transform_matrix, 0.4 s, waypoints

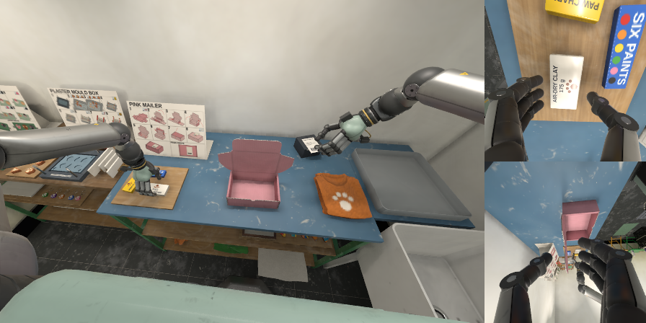R 620 -239 1115, 0 64 -77, -100 -1 -1, 42, tips 0 -30 145, 23 29 146, 0 29 146, -23 29 147. L 510 468 880, -1 0 -100, 100 -5 -1, 69, tips 0 44 145, 23 -43 147, 0 -42 147, -23 -43 147. Base. Head 6 49. Camera 134 9 1539, 65 7 -76, 10 -99 0
right matrix: 0.013 -1.000 0.001 0.620 -0.766 -0.009 0.643 -0.239 -0.643 -0.009 -0.766 1.115; gripper: 0.042; thumb: 0.000 -0.030 0.145; index: 0.023 0.029 0.146; middle: 0.000 0.029 0.146; ring: -0.023 0.029 0.147
left matrix: 0.046 0.999 -0.007 0.510 0.999 -0.046 0.001 0.468 0.001 -0.007 -1.000 0.880; gripper: 0.069; thumb: 0.000 0.044 0.145; index: 0.023 -0.043 0.147; middle: 0.000 -0.042 0.147; ring: -0.023 -0.043 0.147
base: 0.000 0.000 0.000
head: 0.104 0.854

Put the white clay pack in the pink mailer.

right matrix: 0.014 -1.000 0.003 0.619 -0.766 -0.009 0.643 -0.239 -0.643 -0.011 -0.766 1.115; middle: 0.000 0.029 0.147
left matrix: 0.040 0.999 0.001 0.509 0.999 -0.040 0.002 0.467 0.002 0.001 -1.000 0.848; thumb: 0.000 0.045 0.145; middle: 0.000 -0.043 0.147
head: 0.107 0.854
